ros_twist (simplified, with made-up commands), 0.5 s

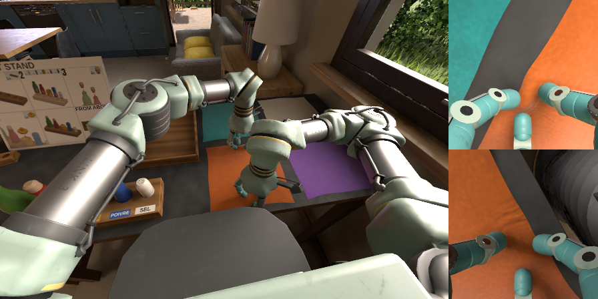R 302 -139 16, -1 0 -100, -46 89 0, 32, tips 0 -26 147, 16 10 148, -24 14 147. L 524 -149 16, 0 0 -100, -54 -84 -1, 21, tips 0 25 146, 9 -7 148, -17 -11 147. Base. Head -10 48. Camera 101 -15 477, 66 -12 -75, -17 -98 0

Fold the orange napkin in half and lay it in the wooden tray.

right_twist: {linear: {x: 0.002, y: 0.000, z: -0.001}, angular: {x: 0.00, y: 0.00, z: 0.00}}
right_gripper: {position: 0.000}
right_thumb: {thumb_x: 0.000, thumb_y: 0.042, thumb_z: -0.019}
right_index: {index_x: -0.043, index_y: -0.024, index_z: -0.032}
right_middle: {middle_x: 0.050, middle_y: -0.029, middle_z: -0.029}
left_twist: {linear: {x: 0.000, y: 0.000, z: -0.001}, angular: {x: 0.00, y: 0.00, z: 0.00}}
left_gripper: {position: 0.013}
left_thumb: {thumb_x: 0.000, thumb_y: -0.003, thumb_z: -0.001}
left_index: {index_x: -0.011, index_y: 0.006, index_z: -0.002}
left_middle: {middle_x: 0.005, middle_y: 0.003, middle_z: -0.002}
cmd_vel: {linear: {x: 0.000, y: 0.000}, angular: {z: 0.000}}
head: {pan: 0.00, tilt: 0.00}
